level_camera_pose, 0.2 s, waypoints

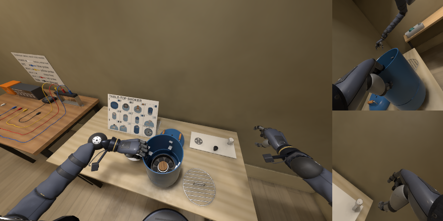R 482 501 342, 5 82 57, 8 -57 82, 42, tips 15 8 125, 15 86 125, 6 44 74, -10 40 66, -21 40 59. L -113 547 247, 46 89 0, -89 46 1, 4, tips 15 -36 123, 20 -56 124, 3 -53 125, -12 -57 120, -27 -69 108. Base. Head 6 43. Camera 761, 0 68 74, 100 0 0
R620625335505582557508443582042t500500500i500500500m500500500r500500500l500500500 L472637312546589500411546501004t500500500i500500500m500500500r500500500l500500500 B500500500 E500500

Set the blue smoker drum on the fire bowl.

R620625335506582557507443582043t500499500l500500499 L472637312546589499411546501021t500509501i501490501m500488500r500492501l500493501
